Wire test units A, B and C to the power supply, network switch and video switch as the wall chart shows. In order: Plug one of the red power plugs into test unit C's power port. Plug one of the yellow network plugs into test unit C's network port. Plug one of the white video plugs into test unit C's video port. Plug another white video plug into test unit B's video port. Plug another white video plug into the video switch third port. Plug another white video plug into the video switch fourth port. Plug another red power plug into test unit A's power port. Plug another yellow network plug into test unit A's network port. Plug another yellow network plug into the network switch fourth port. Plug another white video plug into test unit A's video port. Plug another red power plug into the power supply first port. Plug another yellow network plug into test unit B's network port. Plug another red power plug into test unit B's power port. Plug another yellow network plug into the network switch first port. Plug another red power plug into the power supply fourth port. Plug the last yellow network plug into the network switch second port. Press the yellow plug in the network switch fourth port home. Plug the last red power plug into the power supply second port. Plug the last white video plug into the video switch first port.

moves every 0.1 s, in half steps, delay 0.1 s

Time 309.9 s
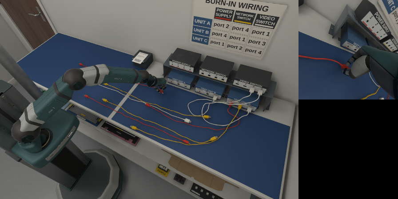C552 R492730447501600498586500552001t515536623i516559624m507545563e401637391

hold
R498466499498498499500
R496436500494492499500
R480438500476470500500
R465460500457442502500
R461482500449428505500
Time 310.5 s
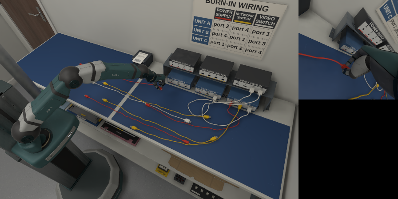C552 R490720447502600491579504561001t515536623i516559624m507545563e398632390

R457496498451422506500
R453502496455420508500
R452502496457418511500
R452504494461416513500
R453504492465414515500
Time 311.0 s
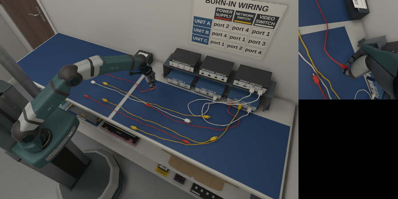C552 R479717444519587455519541589001t515536623i516559624m507545563e397634394

R452502489468414518500
R451502487471414520500
R452502485477412522500
R454502486479412526500
R456516485482416529500
